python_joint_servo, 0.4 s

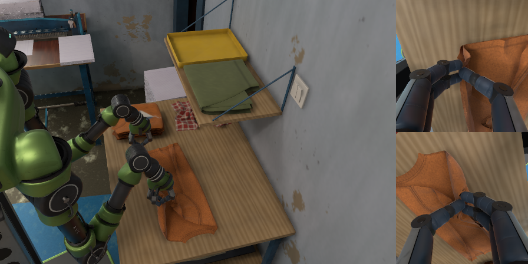R joints -18 0 140 145 111 34, 410 -176 972, 0 -1 -100, -80 61 -1, 0, tips 0 -4 141, 12 7 145, -12 5 144. L joints -6 3 127 11 -94 168, 480 156 924, -4 0 -100, 92 -38 -4, 0, tips 0 4 140, 12 -8 144, -12 -6 143. Torso joints 588. Base. Camera 78 -849 2057, 41 59 -70, 85 -52 6
right.servo_j([-0.316, 0.004, 2.450, 2.532, 1.935, 0.591])
right.gripper.move(0.000)
right.move_thumb(0.000, -0.004, 0.141)
right.move_index(0.012, 0.007, 0.145)
right.move_middle(-0.012, 0.005, 0.144)
left.servo_j([-0.110, 0.058, 2.219, 0.183, -1.639, 2.939])
left.gripper.move(0.000)
left.move_thumb(0.000, 0.004, 0.140)
left.move_index(0.012, -0.008, 0.144)
left.move_middle(-0.012, -0.006, 0.143)
torso.move(0.588)
base.move(0.000, 0.000, 0.000)

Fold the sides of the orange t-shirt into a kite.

right.servo_j([-0.234, 0.113, 2.331, 2.599, 1.932, 0.553])
right.move_thumb(0.000, 0.012, 0.132)
right.move_index(0.012, -0.008, 0.138)
right.move_middle(-0.012, -0.008, 0.138)
left.servo_j([-0.111, 0.140, 2.124, 0.185, -1.680, 2.939])
left.move_thumb(0.000, -0.011, 0.132)
left.move_index(0.012, 0.006, 0.138)
left.move_middle(-0.012, 0.006, 0.138)
